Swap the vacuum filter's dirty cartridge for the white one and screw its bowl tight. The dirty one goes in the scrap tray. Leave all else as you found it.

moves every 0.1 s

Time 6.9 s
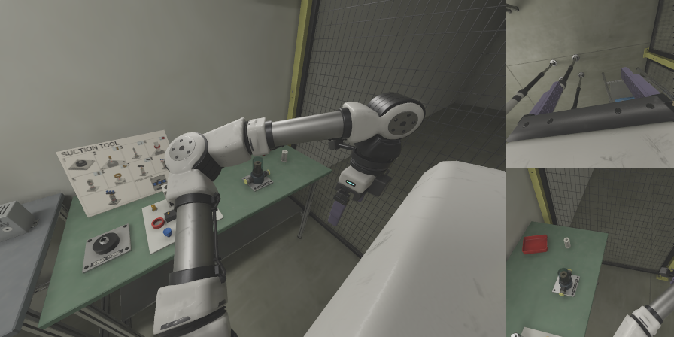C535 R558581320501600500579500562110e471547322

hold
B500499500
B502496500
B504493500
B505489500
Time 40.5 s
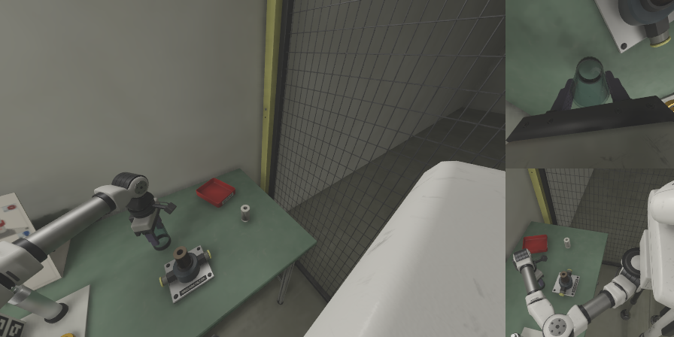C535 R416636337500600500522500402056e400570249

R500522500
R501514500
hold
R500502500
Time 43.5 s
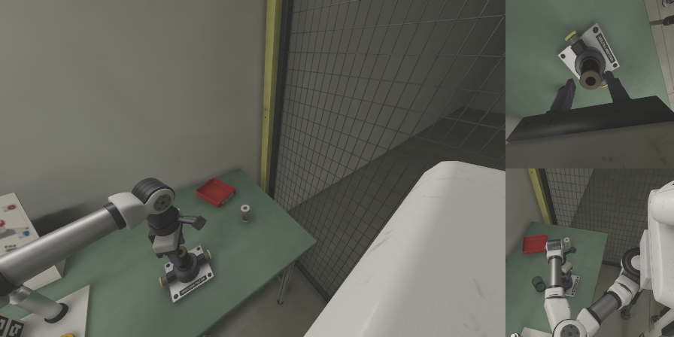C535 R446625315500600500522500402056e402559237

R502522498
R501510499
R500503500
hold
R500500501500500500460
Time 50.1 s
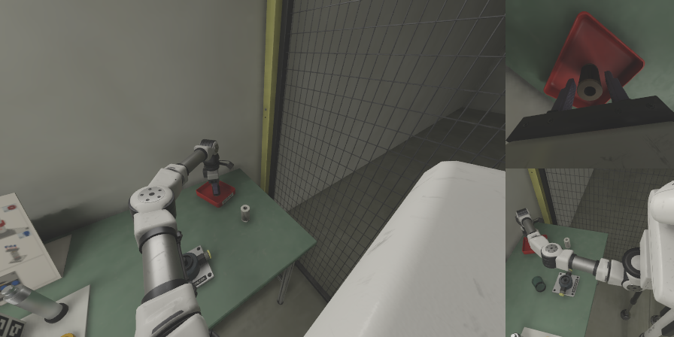C535 R454643407500600500521500402054e442578318

R500480500
R502465498
R505454495
R514459486500500500512
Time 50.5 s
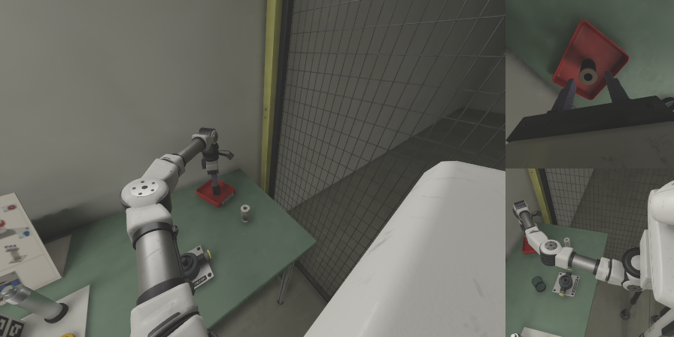C535 R455628405500600501522501402054e441571317

R525476474
R534494465
R538505461
R538511461
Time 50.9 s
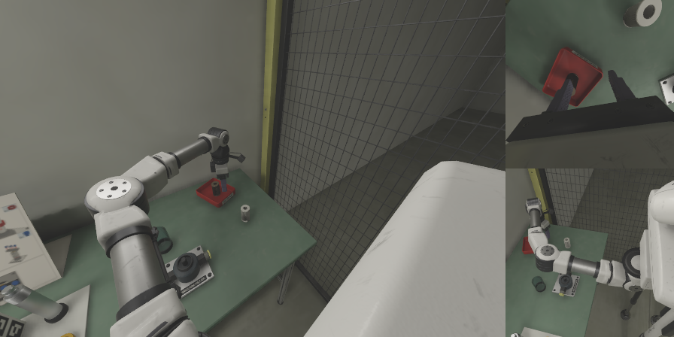C535 R470625391499600501521501402066e433564310

R538512461
R538512461e491503493
R538512461e494502495
R534511466499500499500e497500497
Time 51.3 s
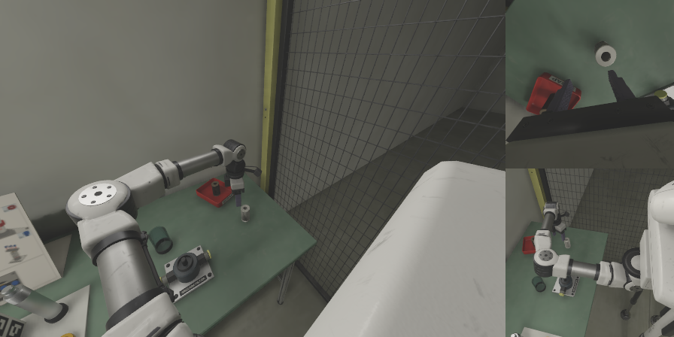C535 R485630375499600501521501402066e429564306

R526508474
R517505484
R507503493
hold
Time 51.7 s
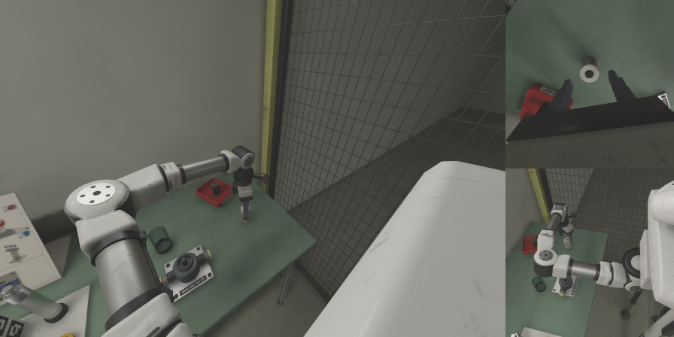C535 R491632369500600501521501402066e428563305

hold
hold
hold
R502512500500500500490
R503523500
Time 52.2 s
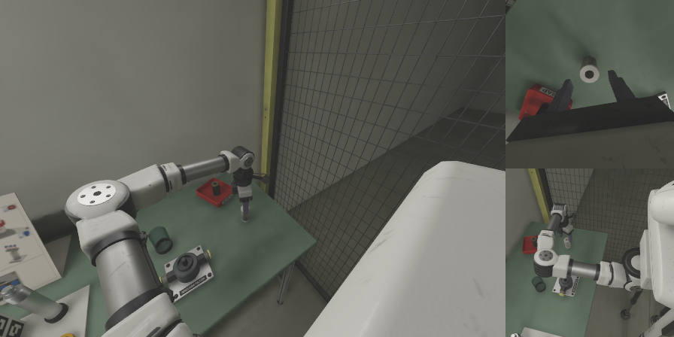C535 R491634369500600500521500402066e428564306

R503528500
R501524500
R500515500
hold
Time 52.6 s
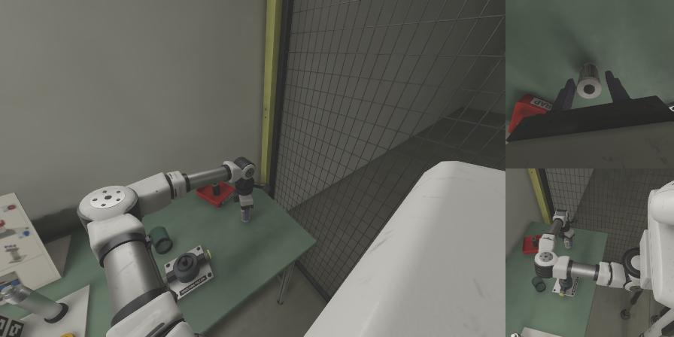C535 R492643369500600500521500402056e429569307

hold
R500500500500500500460
R499500500500500500460
R500500500500500500460
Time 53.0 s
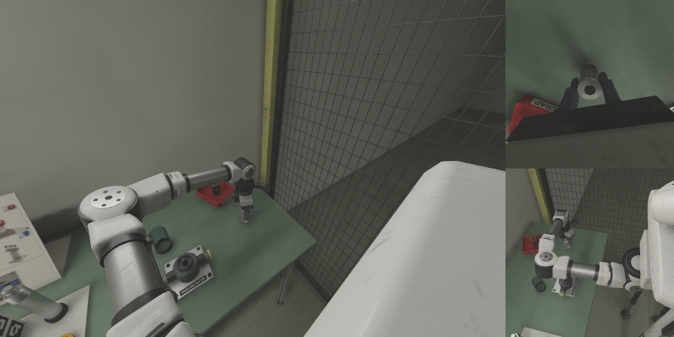C535 R492643369500600500521500402037e429569307

R500500500500500500490
R500500500500500500490
R500500500500500500490
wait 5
R492494491
R483488480
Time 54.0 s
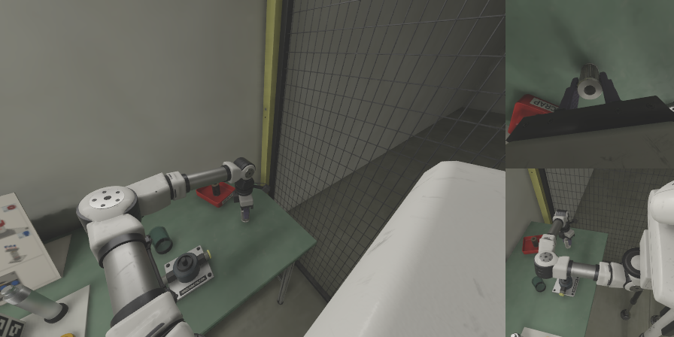C535 R491643368500600500521500402037e428568306

R474483470
R470480465
R468479462e472488458
R468478462e474490456
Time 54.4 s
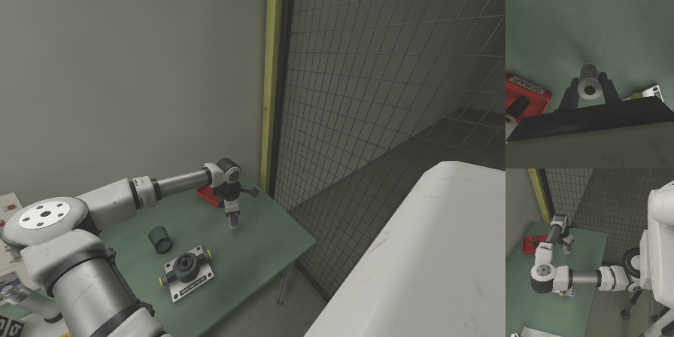C535 R479634354500600501521501402037e416562290

R467478461
R467478461
R467478461
R468478462
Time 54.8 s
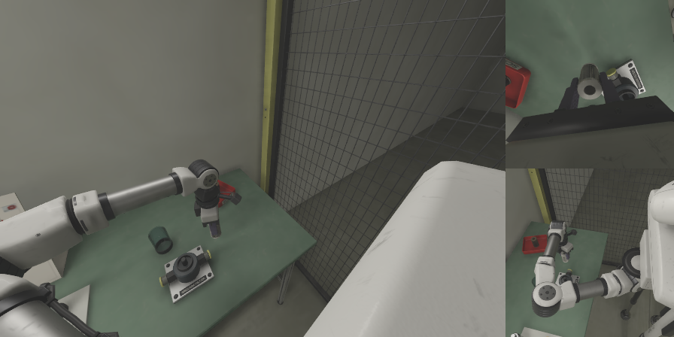C535 R465625337500600501521501402037e407557269

R467478462
R467479462e492496445
R468482462499500500500e495500446
R470488465
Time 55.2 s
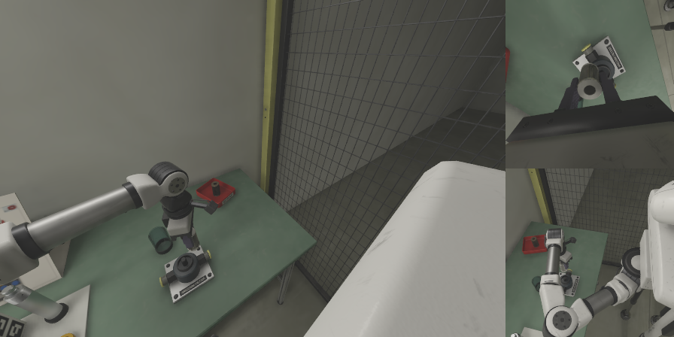C535 R451617321500600501521501402037e403555245

R481503477
R492516491
R498515499
hold
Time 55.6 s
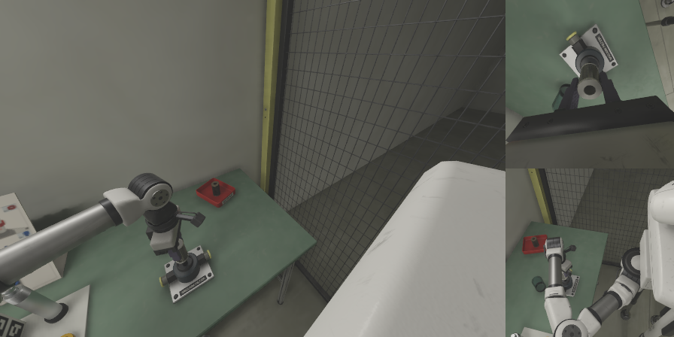C535 R446620315500600500521500402037e402558236

hold
hold
hold
R501504500
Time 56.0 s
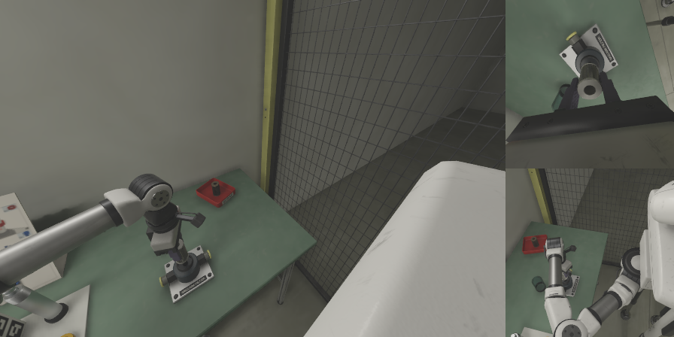C535 R446620315500600500521500402037e402558236

R501509500
R501512500
R500513500
R500514500
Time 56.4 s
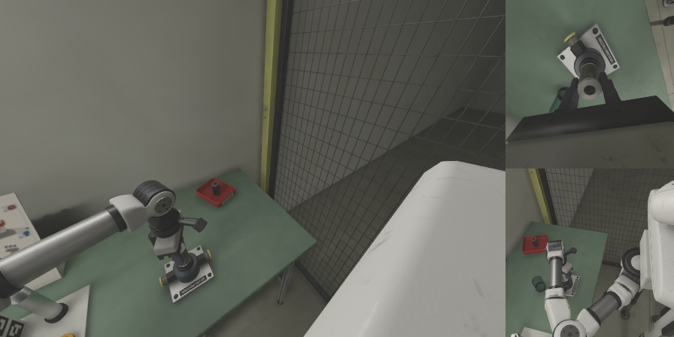C535 R446626315500600500521500402037e402559237

R500514500
R500511500
R500508500
R500505500
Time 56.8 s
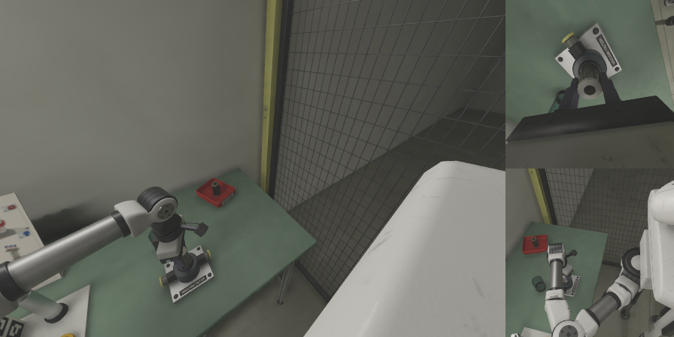C535 R446630315500600500521500402037e401561238

hold
hold
R500500500
hold
hold
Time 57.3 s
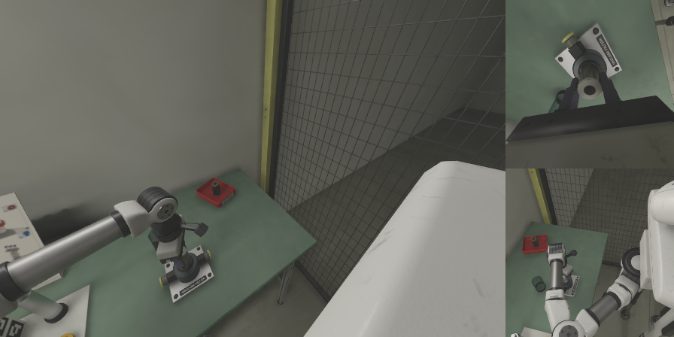C535 R446629315500600500521500402037e401561238

hold
R500500500500500500517
hold
hold
hold
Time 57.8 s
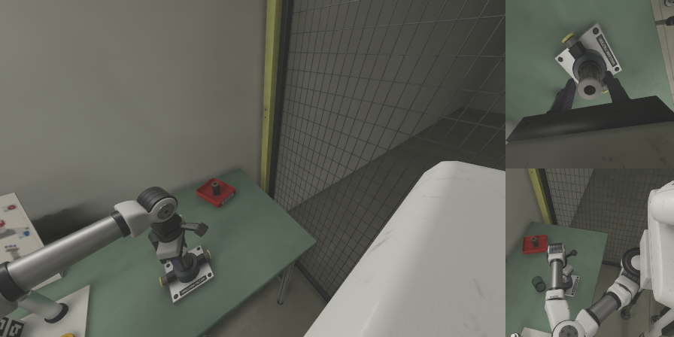C535 R446630315500600500521500402054e401561238

hold
hold
R500496500
R500485500
R498471501
